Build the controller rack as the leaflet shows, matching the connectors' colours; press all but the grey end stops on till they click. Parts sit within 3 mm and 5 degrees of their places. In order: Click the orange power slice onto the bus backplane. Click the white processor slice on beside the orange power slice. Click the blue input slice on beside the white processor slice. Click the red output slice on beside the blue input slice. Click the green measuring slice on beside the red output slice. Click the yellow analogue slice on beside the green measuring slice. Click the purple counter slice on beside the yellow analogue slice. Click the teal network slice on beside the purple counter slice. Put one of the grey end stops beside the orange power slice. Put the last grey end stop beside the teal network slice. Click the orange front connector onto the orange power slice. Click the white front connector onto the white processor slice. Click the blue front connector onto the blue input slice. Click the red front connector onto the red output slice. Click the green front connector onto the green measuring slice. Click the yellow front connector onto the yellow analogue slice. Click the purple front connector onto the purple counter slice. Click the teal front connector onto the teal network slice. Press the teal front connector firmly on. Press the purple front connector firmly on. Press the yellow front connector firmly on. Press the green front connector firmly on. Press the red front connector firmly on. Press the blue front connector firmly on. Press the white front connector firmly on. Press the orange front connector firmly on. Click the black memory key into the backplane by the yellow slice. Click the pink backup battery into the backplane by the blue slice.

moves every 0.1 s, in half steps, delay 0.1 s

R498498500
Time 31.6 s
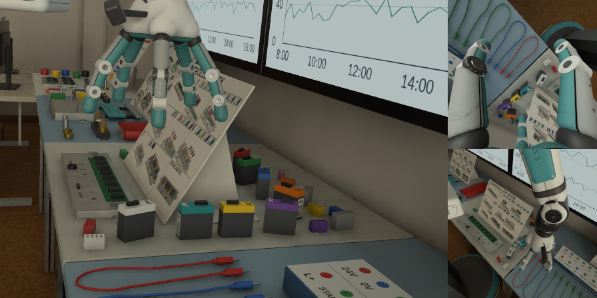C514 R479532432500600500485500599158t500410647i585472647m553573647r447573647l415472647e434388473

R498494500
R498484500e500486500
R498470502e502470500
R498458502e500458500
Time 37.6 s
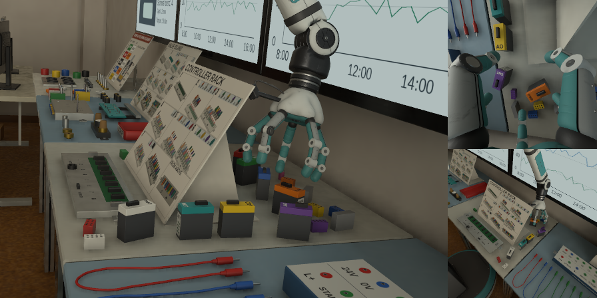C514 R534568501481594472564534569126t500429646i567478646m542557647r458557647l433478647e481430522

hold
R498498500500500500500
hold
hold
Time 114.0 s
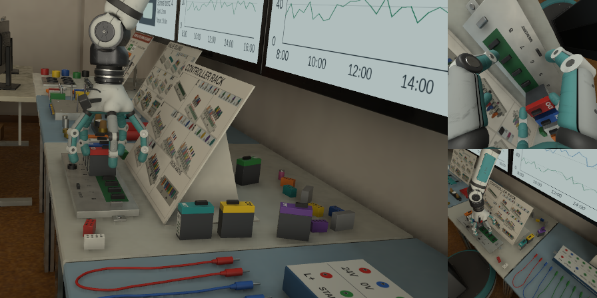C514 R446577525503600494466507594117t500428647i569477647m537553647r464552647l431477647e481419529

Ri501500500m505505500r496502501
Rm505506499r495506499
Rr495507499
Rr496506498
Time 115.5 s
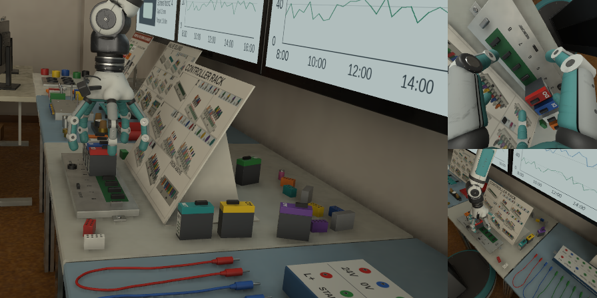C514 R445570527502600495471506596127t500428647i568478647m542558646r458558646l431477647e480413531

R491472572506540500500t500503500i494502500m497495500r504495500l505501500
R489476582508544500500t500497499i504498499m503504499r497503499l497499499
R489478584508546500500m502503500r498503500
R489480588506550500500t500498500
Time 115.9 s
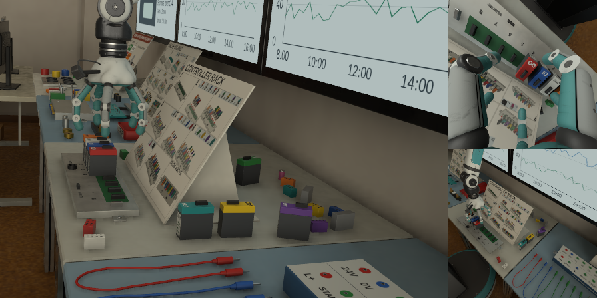C514 R443564544502600498501502600121t500430647i564479647m540555646r460555647l435479647e475406552

R489482592506552500500
R489482598504552502500i501500500
R493484602502554502500
R501488608502552502500
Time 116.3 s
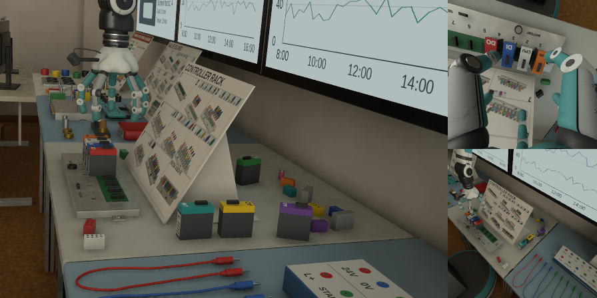C514 R441560565501600500540500592126t500429647i567478646m541557647r458558647l433478647e460399576

R507490612502548502500
R519496614500534502500
R531502612500518502500
R543508605
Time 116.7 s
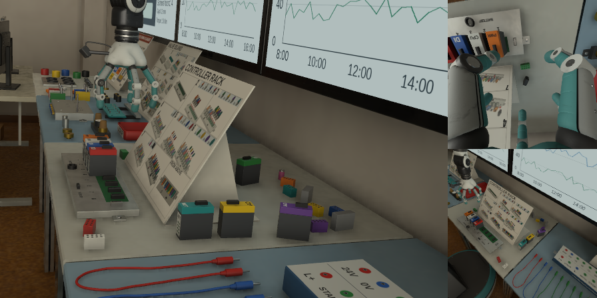C514 R443559591500600499566501575126t500429647i567478646m541557647r458558647l433478647e445394590

R553512593500502502500
R569516571498510502500
R583520549498522502500
R600522521498540500500
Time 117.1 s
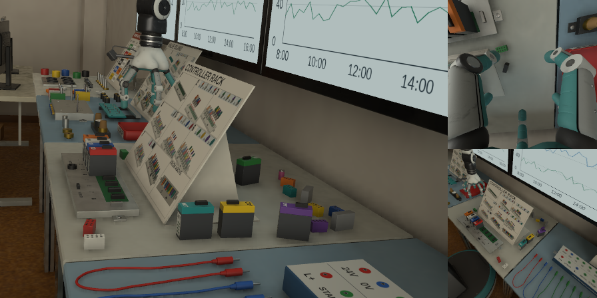C514 R456562609498600497571503571126t500429647i567478646m541557647r458558647l433478647e443399594

R612522497498556500500
R616520477498566500500
R612518461498572500500
R603512441498574498500
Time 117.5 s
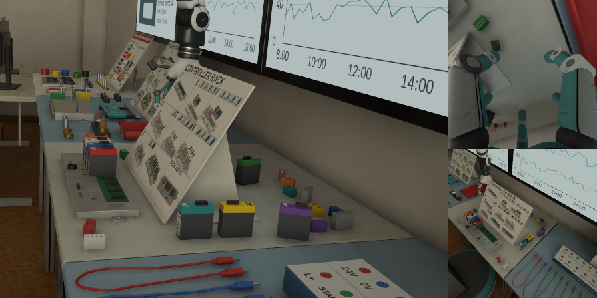C514 R481567608496600496594505533126t500429647i567478646m541557647r458558647l433478647e455408587

R593504425500572496500
R581498413500572494500
R571496405500572494500
R559500401500572494500
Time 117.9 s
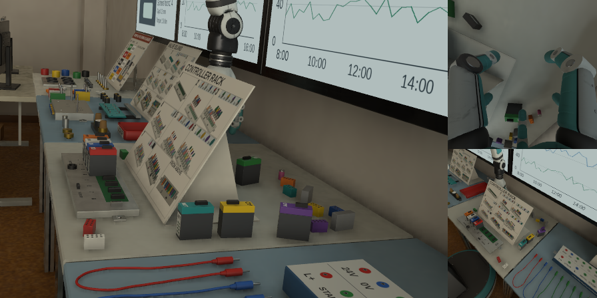C514 R501569592496600498597503477126t500429647i567478646m541557647r458558647l433478647e467413573

R551504405500568494500
R539510418500556496500
R529514434500546496500
R519516454500532496500
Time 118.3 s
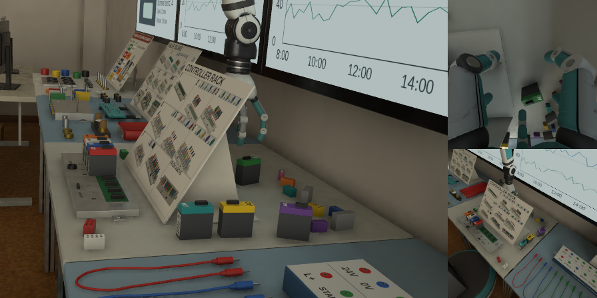C514 R512570573499600500576501435126t500429647i567478646m541557647r458558647l433478647e474414559

R510516472500518498500
R502510488
R500502496
hold
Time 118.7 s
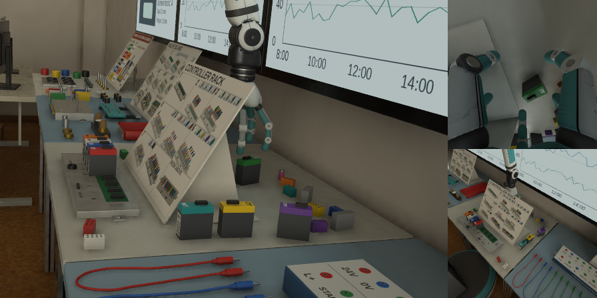C514 R514574568500600500567500426126t500429647i567478646m541557647r458558647l433478647e476417555

R498498498
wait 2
R498512498
R498526498t500502500i499501500m499499500r500499500l501500500
R498532498t500503500i496502500m498497500r501498500l503501500
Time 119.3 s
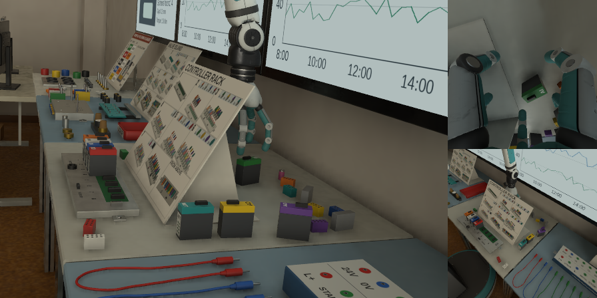C514 R514575568500600500568500426126t500429647i567478646m541557647r458558647l433478647e476418555

R498526498t500507501i490503501m495493501r505493501l509503501
R498518498t500502500i498501500m499498500r501498500l502501500
R498510498t500501500i496501500m498497500r502497500l504501500
R500504498t500507500i490503500m493491500r506491500l511503500
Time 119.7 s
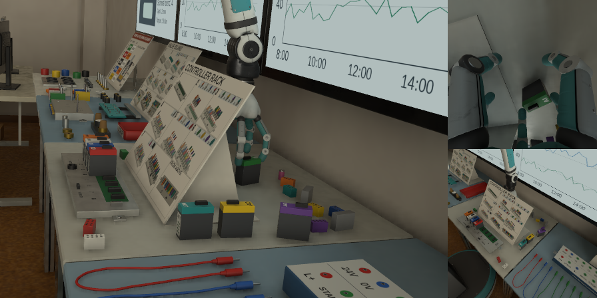C514 R514581568500600500568500426116t500434647i561480647m538553647r461554647l438480647e477424555

Rt500500499i502499500m501501500r500500499l499499500
Rt500499500l496499500
Rt500498500i499500500m501501500r500502500l501501500
Rt500504500i495502500m501501499r501500500l506502499
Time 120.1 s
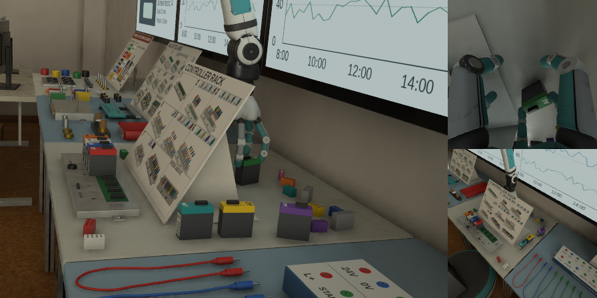C514 R514582568500600500568500426112t500435647i560480647m538552647r462551647l440480647e477425555

Rt500508500i491503500m501501500r501500500l510503500
Rt500510500i495502500m501502500l504501500
Rt500504500i495502500r499500500l504501500
Rt500503500i497501500
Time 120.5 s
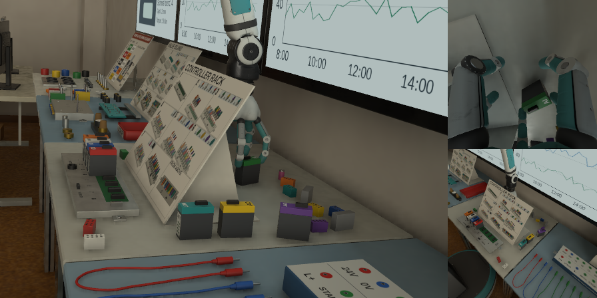C514 R514582568500600500568500426110t500441647i554482647m539553647r463552647l447483647e477425555

Rt500500499i499500500r500499500l501500500
Rt500505499i494502499m496494500r505493500l507502499
Rt500501500i499500500m500500499r501499500l501501500
Rt500502501m498498500r502498500
Rm498497500
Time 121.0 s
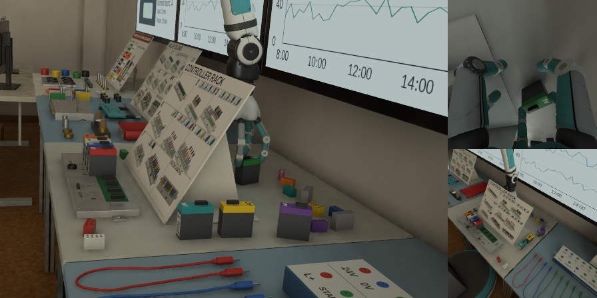C514 R514581568500600500568500426102t500446646i549484646m537551647r464549647l451484646e477425555

Rt500501500m495494500
Rt500501500i498501500m499499500r501499500l502500500
Rt500508498i489504498m494493499r507491499l511503498
Rt500513497i482506496m490487498r512484498l518506496
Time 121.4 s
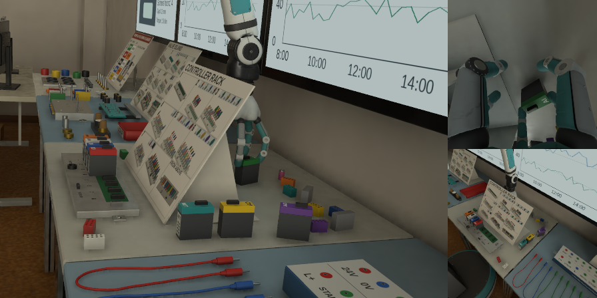C514 R514581568500600500568500426100t500447647i550484647m536548647r464549647l450484647e477425555

R498492498t500498500i503499500m495495500r505495500l497499500
R498484498m495498500
R500474498m495500500
R498468498m494500500r505502500
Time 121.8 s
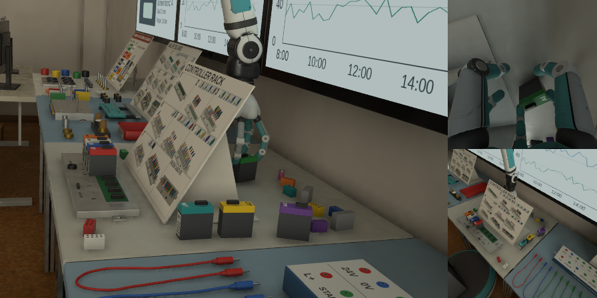C514 R514580568500600500568500426090t500450646i545485646m535543647r465541647l455485646e477423555

R498478498m493500500r506501500
Rm492500500r507501500
R498498498r508501500
Rm491499499
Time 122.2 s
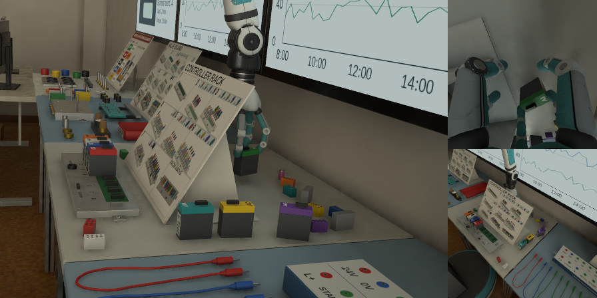C514 R514576568500600500568500426094t500446647i551484646m535544647r465544647l449484646e476419555

Rr509500499
Rm490499499r510499499
Rm490499499
R498496500500498500500m489499499r511498498
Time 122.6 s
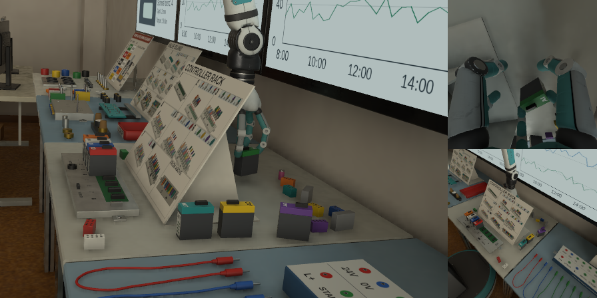C514 R514576568500600500568500426095t500446647i551484646m534544647r465545647l449484646e476419555

R492488512500490500500m489498499r512497498
R482478528500478500500m488498499
R465476552500460502500r513497499
R451482573500444504500m487498499
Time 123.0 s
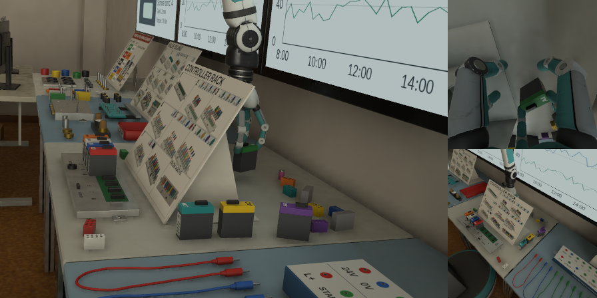C514 R513574571500600500574500432094t500446647i551484646m534544647r465544646l449484646e475417557

R443490589498432504500m486498499r514497499
R435496593498426504500
R431496591500426506500m485497498r515497498
R429494585500426506500
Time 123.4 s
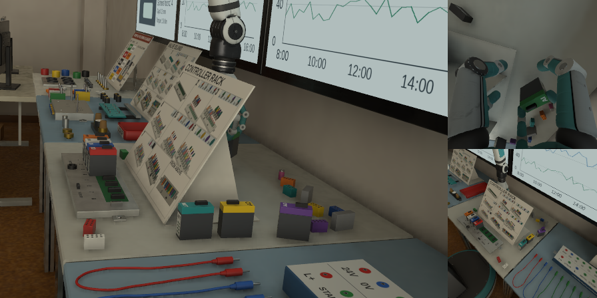C514 R500572590497600498597502475094t500446647i551484646m535544647r466544646l449484646e468414571

R423488573502426504500m484497498r516497498
R413480559502426504500m483497498
R403472541504426502500r517496498
R396468525504426500500m482497498
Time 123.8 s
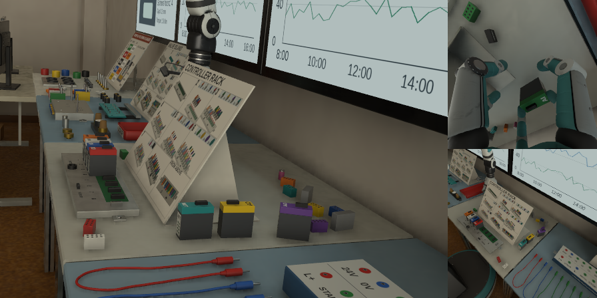C514 R483569607496600496595505532094t500446647i551484646m534544647r466544646l449484646e458411585

R394464507504430500500r518496498
R398462491504438500500m481496497
R412464463504454500500r519496498
R427468435504470500500m480496497
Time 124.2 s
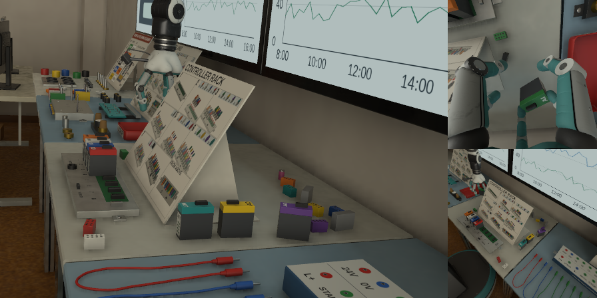C514 R460562609498600497565504576094t500446647i551484646m534544647r466544646l449484646e446400592

R441472407r520496498
R453474391502500500500m479496497
R465478390r521496497
R475484394500496500500m478496497
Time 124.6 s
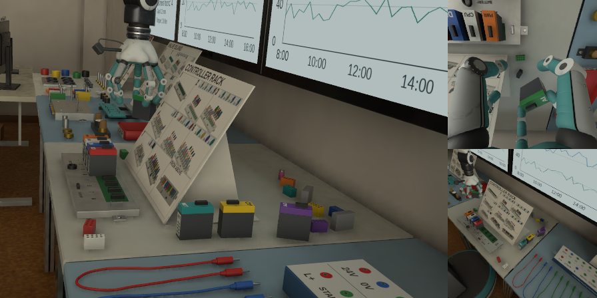C514 R447556591499600499555501584094t500446647i551484646m534544647r466544647l449484646e445391588

R485490392500482500500
R493492390500470500500m477496496r522496496
R501496384500460500500
R505500382500456500500m476496496r523495496
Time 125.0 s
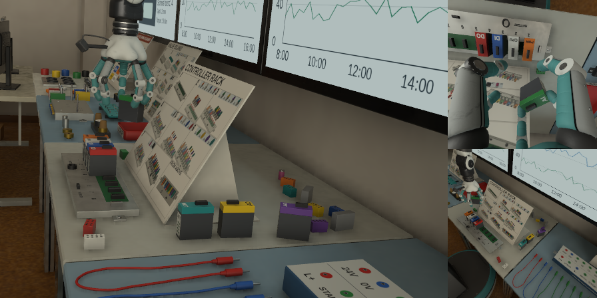C514 R444553567499600500544501590094t500446647i551484646m534544647r466544647l449484646e456390576

R505502386500454500500
R505506392500454500500r524496496
R507512400502456500500m475496496
R509516404502456500500
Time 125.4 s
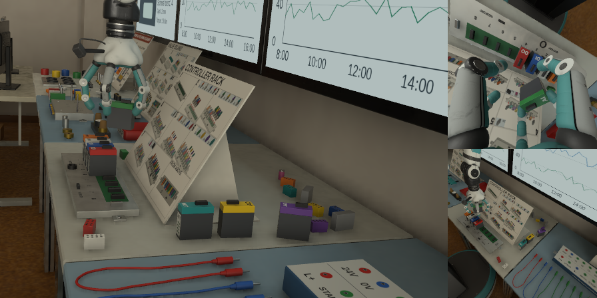C514 R445554543498600501510500599093t500446647i551484646m534544647r466543647l449484646e471393548

R507528412502460498500m474495495r525496495
R505544424502464496500
R503556446502470498500m473495495r526495495
R500562468500476498500
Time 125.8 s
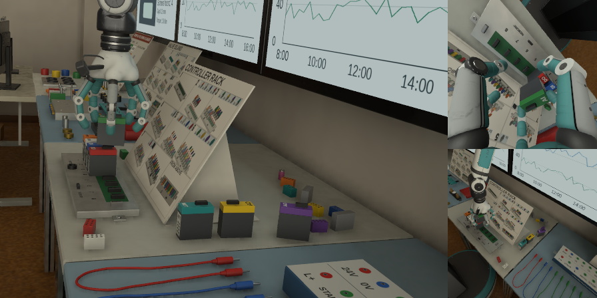C514 R447561524499600503480497598093t500446647i551484646m534544647r466543647l449484646e476401519

R496554486500484498500m472495495
R494538500r527496495
R496520504500498498500m471495495
R496506502
